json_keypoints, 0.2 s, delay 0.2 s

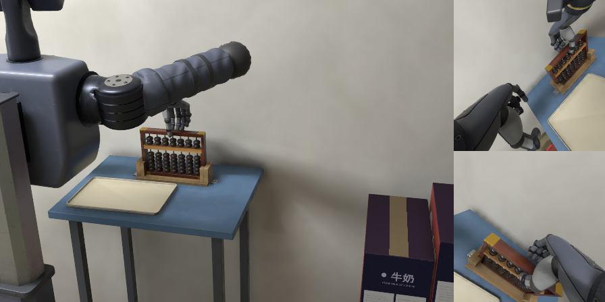R 593 -108 1024, 0 3 -100, 99 12 1, 34, tips 15 22 124, 21 71 125, 3 72 126, -12 72 122, -28 74 109. L 468 120 1077, 0 0 -100, -98 19 0, 40, tips 15 -9 115, 15 -85 117, 6 -44 74, -10 -40 66, -22 -40 59. Camera -1049 -842 1707, 87 29 -39, 31 -95 -2
{"right": {"points": [592.1, -112.0, 1143.8, 565.6, -111.6, 1023.6, 619.6, -104.9, 1024.1], "thumb": [15.0, 22.1, 124.0], "index": [20.7, 71.3, 125.4], "middle": [3.4, 71.7, 125.6], "ring": [-12.4, 72.0, 121.7], "little": [-28.1, 74.1, 109.3]}, "left": {"points": [468.0, 120.4, 1197.2, 438.3, 125.5, 1077.2, 497.3, 114.2, 1077.2], "thumb": [15.5, -9.1, 115.5], "index": [15.0, -84.6, 116.7], "middle": [6.2, -44.0, 73.9], "ring": [-9.8, -40.2, 65.9], "little": [-21.8, -39.5, 59.5]}}

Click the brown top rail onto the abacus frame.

{"right": {"points": [576.0, -152.7, 1187.6, 537.1, -154.5, 1067.3, 615.9, -143.3, 1068.0], "thumb": [15.0, 9.0, 124.0], "index": [20.7, 84.2, 125.4], "middle": [4.4, 83.7, 125.6], "ring": [-12.4, 85.0, 121.7], "little": [-27.1, 87.2, 109.3]}, "left": {"points": [468.0, 120.5, 1197.2, 438.5, 125.6, 1077.2, 497.1, 114.3, 1077.2], "thumb": [15.4, -9.1, 115.4], "index": [15.1, -84.5, 116.7], "middle": [6.3, -44.0, 74.0], "ring": [-9.8, -40.3, 65.2], "little": [-21.6, -39.5, 59.5]}}
